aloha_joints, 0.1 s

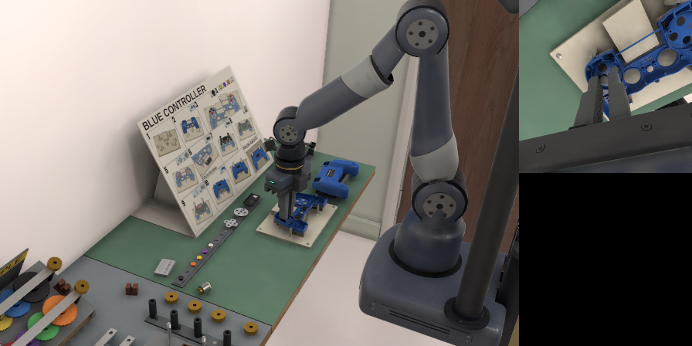R joints -14 20 111 0 50 30, 379 77 50, -1 -1 -100, -27 -96 1, 9. Torso joints 459. Base. Camera -60 1180 858, 36 -78 -51, -90 -44 4
[-0.238, 0.345, 1.940, -0.005, 0.864, 0.518, 0.09, 0.459, 0.000, 0.000, 0.000]

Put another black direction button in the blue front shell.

[-0.235, 0.357, 1.947, -0.005, 0.844, 0.515, 0.06, 0.459, 0.000, 0.000, 0.000]
